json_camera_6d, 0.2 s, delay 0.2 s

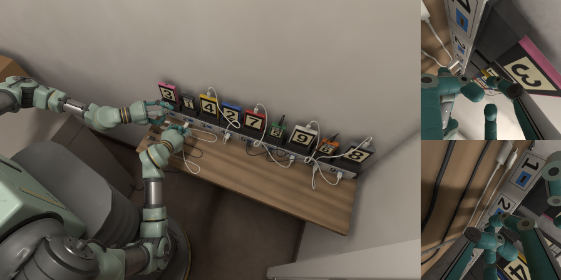R -108 -39 1010, 31 -43 85, 18 -85 -49, 12, tips 0 28 101, 7 1 141, -7 1 140. L -155 -122 971, 94 -19 28, -26 -94 21, 10, tips 0 0 146, 16 -10 108, -17 -10 109. Base. Camera 1705, -5 -48 -88
{"right": {"position": [-0.108, -0.039, 1.010], "rotation": [-0.933, -0.305, 0.189, 0.179, -0.852, -0.492], "gripper": 0.012, "thumb": [0.000, 0.028, 0.101], "index": [0.007, 0.001, 0.141], "middle": [-0.007, 0.001, 0.140]}, "left": {"position": [-0.155, -0.122, 0.971], "rotation": [-0.226, 0.275, 0.934, -0.260, -0.941, 0.214], "gripper": 0.010, "thumb": [0.000, 0.000, 0.146], "index": [0.016, -0.010, 0.108], "middle": [-0.017, -0.010, 0.109]}, "base": [0.000, 0.000, 0.000]}

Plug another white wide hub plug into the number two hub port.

{"right": {"position": [-0.103, -0.041, 1.025], "rotation": [-0.924, -0.339, 0.177, 0.215, -0.843, -0.493], "gripper": 0.013, "thumb": [0.000, 0.028, 0.102], "index": [-0.008, -0.001, 0.132], "middle": [0.008, 0.002, 0.132]}, "left": {"position": [-0.155, -0.122, 0.971], "rotation": [-0.226, 0.275, 0.934, -0.260, -0.941, 0.214], "gripper": 0.010, "thumb": [0.000, 0.000, 0.146], "index": [0.016, -0.010, 0.109], "middle": [-0.017, -0.010, 0.108]}, "base": [0.000, 0.000, 0.000]}
